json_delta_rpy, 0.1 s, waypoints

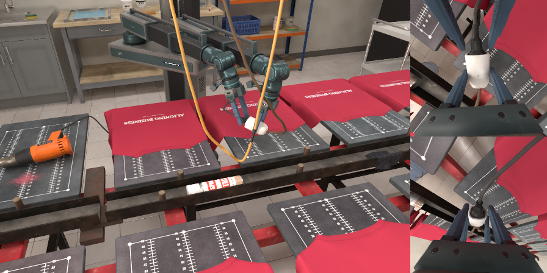R 391 666 133, 3 39 -92, -100 4 -1, 46. L 394 729 119, -1 -21 -98, -100 2 1, 49. Camera 1366 1064 741, -72 -43 -55, -50 87 -2

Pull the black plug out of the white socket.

{"right": {"position": {"x": -1.1, "y": 2.2, "z": -5.3}, "rotation": {"roll": -3.3, "pitch": 0.6, "yaw": 0.0}}, "left": {"position": {"x": -0.6, "y": -0.1, "z": 0.0}, "rotation": {"roll": -0.2, "pitch": 0.0, "yaw": -0.3}, "grip": 0.49}}
